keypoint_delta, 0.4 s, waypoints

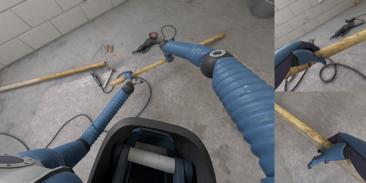R 220 860 684, 2 83 55, 56 45 -69, 26, tips 17 9 145, 15 62 136, 5 38 118, -10 34 109. L -127 791 417, 21 92 33, 45 21 -87, 29, tips 18 -50 141, 24 -97 142, 6 -90 143, -11 -87 138. Camera 960, -11 93 34, 99 12 0

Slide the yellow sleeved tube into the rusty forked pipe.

R502502500491494510509508488t498508500i496530504m498523516r500521516 L500495500492498515505504489t504468489i499519500m501516497r503509498
